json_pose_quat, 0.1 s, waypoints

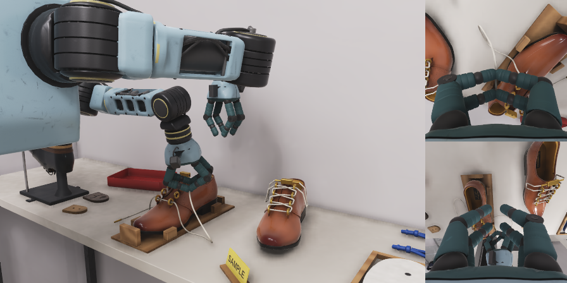R 550 -108 244, -1 -1 -100, -2 -100 1, 12, tips 19 -14 131, 19 14 131, -19 14 131, -19 -14 131. L 402 -118 117, 23 -3 -97, -49 86 -14, 0, tips 19 5 108, 19 -6 109, -19 -5 108, -19 5 108. Base. Camera -231 -683 396, 77 61 -18, 62 -79 -2
{"right": {"position": [0.550, -0.108, 0.244], "rotation": [0.004, 1.000, -0.008, -0.004], "gripper": 0.012, "thumb": [0.019, -0.014, 0.131], "index": [0.019, 0.014, 0.131], "middle": [-0.019, 0.014, 0.131], "ring": [-0.019, -0.014, 0.131]}, "left": {"position": [0.402, -0.118, 0.117], "rotation": [0.110, -0.263, 0.958, -0.045], "gripper": 0.000, "thumb": [0.019, 0.005, 0.108], "index": [0.019, -0.006, 0.109], "middle": [-0.019, -0.005, 0.108], "ring": [-0.019, 0.005, 0.108]}, "base": [0.000, 0.000, 0.000]}

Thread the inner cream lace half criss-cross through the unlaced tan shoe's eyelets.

{"right": {"position": [0.518, 0.028, 0.204], "rotation": [0.021, 0.912, 0.409, 0.027], "thumb": [0.019, -0.014, 0.130]}, "left": {"position": [0.401, -0.090, 0.114], "rotation": [0.136, -0.493, 0.849, -0.129], "thumb": [0.019, -0.002, 0.103], "index": [0.019, 0.005, 0.101], "middle": [-0.019, 0.004, 0.100], "ring": [-0.019, -0.005, 0.100]}}
